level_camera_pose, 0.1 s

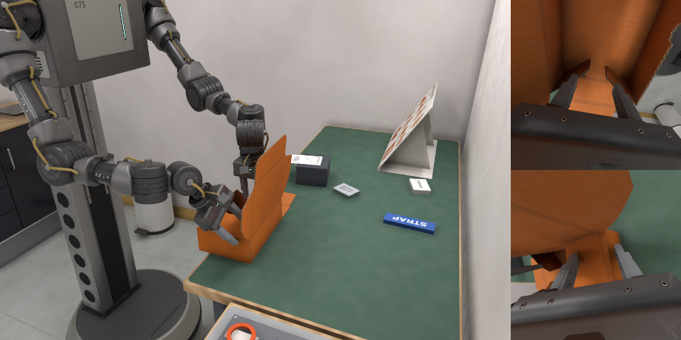R -60 570 835, 57 81 15, -37 41 -83, 59. L -14 577 1021, 5 100 6, -89 1 46, 58. Base. Camera 1476, -1 43 90, 100 3 0
R485642459557581515463541417059 L496644505505600506411501546058 B500500500

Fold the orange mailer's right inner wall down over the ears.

R486647460550587498460521411051 L496649506503600506411500546058
